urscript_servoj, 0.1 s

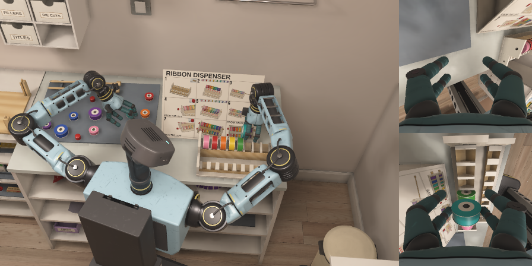R joints 119 40 -113 77 -64 89 17, 543 -231 172, -2 8 -100, -96 -27 -1, 66, tips 19 -41 131, 19 41 131, -19 36 132, -19 -33 132. L joints 112 80 -101 112 -62 79 -46, 433 261 153, 9 -46 -88, 19 -86 47, 59, tips 19 37 131, 19 -37 131, -19 -37 131, -19 37 131. Torso joints 571. Base. Camera -611 -408 1544, 60 20 -77, 35 -94 2
servoj([2.0694, 0.6981, -1.9760, 1.3493, -1.1181, 1.5573, 0.3039]) # right
rq_move(104) # right
set_thumb([0.019, -0.041, 0.131]) # right
set_index([0.019, 0.041, 0.131]) # right
set_middle([-0.019, 0.036, 0.132]) # right
set_ring([-0.019, -0.033, 0.132]) # right
servoj([1.9518, 1.3915, -1.7645, 1.9577, -1.0867, 1.3739, -0.8015]) # left
rq_move(121) # left
set_thumb([0.019, 0.037, 0.131]) # left
set_index([0.019, -0.037, 0.131]) # left
set_middle([-0.019, -0.037, 0.131]) # left
set_ring([-0.019, 0.037, 0.131]) # left
set_torso([0.571])
set_base([0.000, 0.000, 0.0000])

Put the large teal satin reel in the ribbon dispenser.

servoj([2.0521, 0.7058, -2.0107, 1.3610, -1.1889, 1.5370, 0.2867]) # right
rq_move(103) # right
set_thumb([0.019, -0.042, 0.131]) # right
set_middle([-0.019, 0.022, 0.130]) # right
set_ring([-0.019, -0.018, 0.130]) # right
servoj([1.9437, 1.4982, -1.7594, 1.9174, -1.1967, 1.5293, -0.8989]) # left
set_middle([-0.019, -0.038, 0.131]) # left
set_base([0.000, 0.000, -0.0001])
